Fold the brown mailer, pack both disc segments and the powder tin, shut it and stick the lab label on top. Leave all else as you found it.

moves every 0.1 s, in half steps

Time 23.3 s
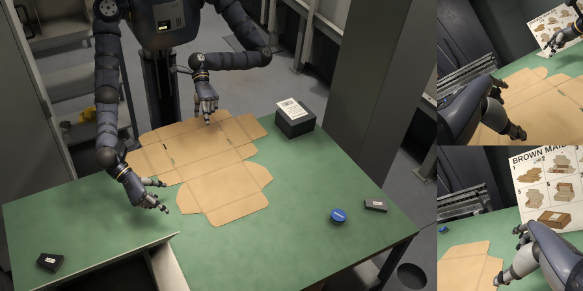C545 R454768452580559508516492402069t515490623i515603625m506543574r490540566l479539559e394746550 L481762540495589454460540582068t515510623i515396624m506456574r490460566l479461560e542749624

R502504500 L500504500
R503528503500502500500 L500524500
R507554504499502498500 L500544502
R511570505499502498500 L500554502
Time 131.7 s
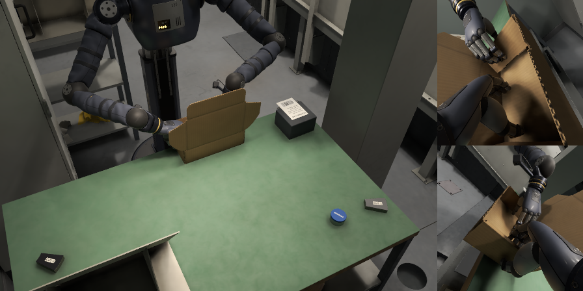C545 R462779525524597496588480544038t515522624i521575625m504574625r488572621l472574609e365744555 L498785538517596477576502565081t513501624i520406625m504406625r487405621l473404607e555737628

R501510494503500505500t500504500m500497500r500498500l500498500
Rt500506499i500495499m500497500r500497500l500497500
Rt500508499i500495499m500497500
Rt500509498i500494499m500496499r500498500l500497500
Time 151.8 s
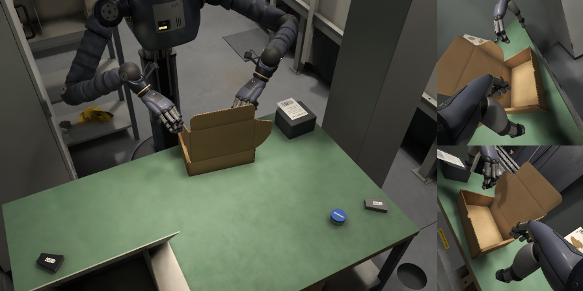C545 R453752523514598488585482450080t515499624i521594625m504594625r487595621l472595607e360749562 L523753539502600490576505565081t515501624i521405625m504405625r487404621l472404607e566718631

R510506517492470515500i500501500m500501500r500501500l500502499 L566486507512470511500m500501500
R512506518492470515500 L566486507512468511500
R512506519492470515500t500499500r500501500 L564486506512468511500t500499500i500501500r500501500l500501500
R512504519492470515500 L564488506512470511500
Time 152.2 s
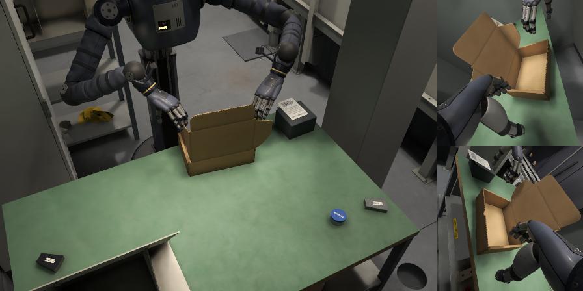C545 R456753527505599484595490472082t514498624i521595625m504595625r487596621l473594607e361745558 L538750541494600499557505582080t515501624i521406625m504406625r487405621l472405607e569716636

R512506519492468515500m500501500 L564488506512470511500m500501500
R518508517492468515500 L564486506512468511500
R527508515493470513500 L561488503512468509500
R547512510492468508500 L546494489510468509500
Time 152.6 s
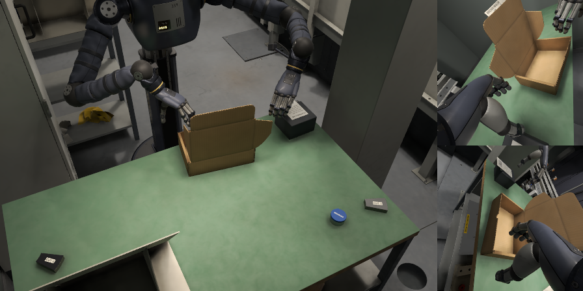C545 R461755530500598478600499496083t514498624i521595625m504596625r488596621l473594607e366743553 L551747541485599505535501594079t515500624i521406625m504407625r487406621l472405607e571714639

R570516501491466502500 L528500472508468510500
R581520498494466500500 L509504457508468510500
R580526496496468499500 L497508446508468510500e486494459
R559550488502478499500 L494510443506468510500
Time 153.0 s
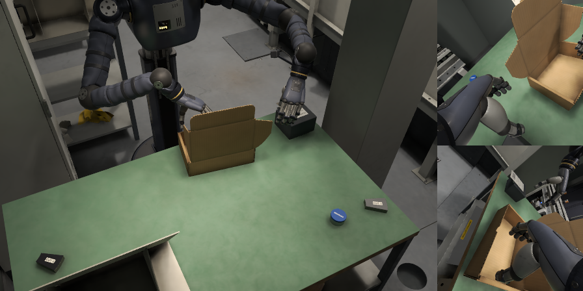C545 R478761529505597475598500521083t514498624i521595625m504596625r488596621l473594607e380744550 L553749531475597506511497599079t515500624i521406625m504407625r487406621l472405607e568713632

R534576482512488501500 L490510444506468508500
R516592479517496504500 L479512447506470508500
R505592479517500504500 L467512452505474505500
R502574486514500502500 L453514467501484502500
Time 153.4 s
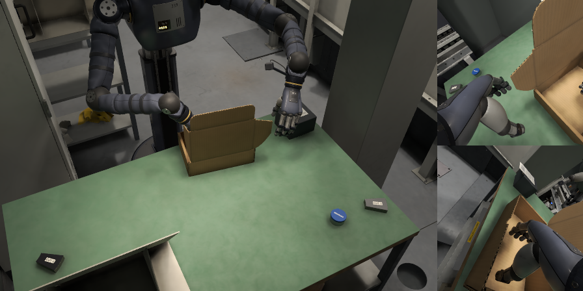C545 R481778526503599486597501524083t514498624i521595625m504596625r488596621l473594607e386748552 L548751521469595505492492599079t515500624i521406625m504407625r487406621l472405607e564713622

R499554496508500500500 L448514485
R500538500 L466508497
R501528502 L486502505
R498526501i500502501 L493504521498502501500
